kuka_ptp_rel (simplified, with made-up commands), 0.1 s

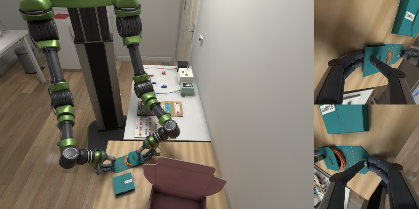R joints -9 34 53 64 -89 88, 633 20 780, -7 40 -91, 13 -90 -40, 9, tips 0 -14 146, 12 12 147, -12 12 147. L joints 15 23 70 67 -97 90, 617 194 784, 7 -44 -89, 13 -88 45, 15, tips 0 17 146, 12 -15 146, -12 -16 147. Torso joints 558. Base. Camera 1163 118 1692, -71 19 -68, 23 97 3

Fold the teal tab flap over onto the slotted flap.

R: PTP_REL {A1 -0.15, A2 -0.04, A3 0.13, A4 0.00, A5 0.09, A6 0.15}
R: GRIP(8.8)
L: GRIP(14.1)
